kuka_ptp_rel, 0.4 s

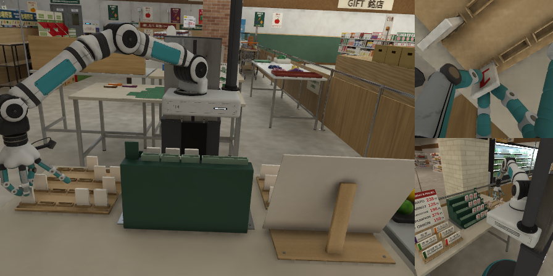R joints 42 64 59 0 58 -42, 581 -461 53, 0 1 -100, 100 1 0, 17, tips 0 -16 146, 113 -37 129, 10 14 146, -10 13 146, -113 -36 129. Torso joints 714. Base. Camera 1388 75 531, -94 1 -34, -1 100 4

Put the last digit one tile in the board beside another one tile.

PTP_REL {A1 -0.06, A2 0.37, A3 0.05, A4 0.01, A5 -0.42, A6 0.06}
GRIP(17.4)
